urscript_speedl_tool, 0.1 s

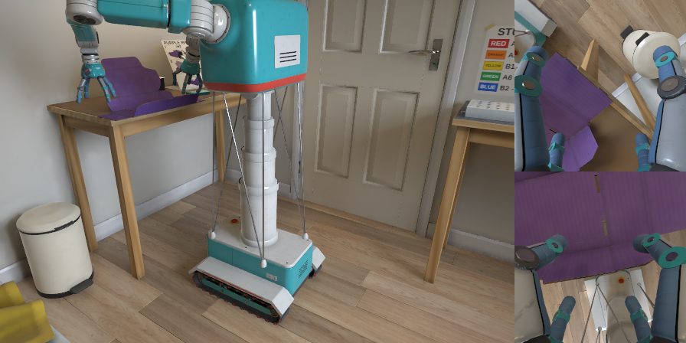R -314 241 1569, -32 91 25, 95 32 2, 90, tips 0 -52 123, 51 0 123, 0 52 123, -51 0 123. L -612 245 1341, -1 100 0, -57 -1 -82, 126, tips 0 73 123, 72 0 123, 0 -72 123, -73 0 123. Base. Camera 1133, 0 38 92, 100 0 0

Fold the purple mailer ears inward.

speedl(in_tool([0.200, -0.003, 0.010, -0.47, -0.27, 0.87]), a=5) # right
rq_move(72) # right
set_thumb([0.000, 0.000, 0.000]) # right
set_index([0.000, 0.000, 0.000]) # right
set_middle([0.000, 0.000, 0.000]) # right
set_ring([0.000, 0.000, 0.000]) # right
speedl(in_tool([0.000, 0.000, 0.000, 0.00, 0.00, 0.00]), a=5) # left
rq_move(0) # left
set_thumb([0.000, 0.000, 0.000]) # left
set_index([0.000, 0.000, 0.000]) # left
set_middle([0.000, 0.000, 0.000]) # left
set_ring([0.000, 0.000, 0.000]) # left
set_base([0.000, 0.000, 0.00])
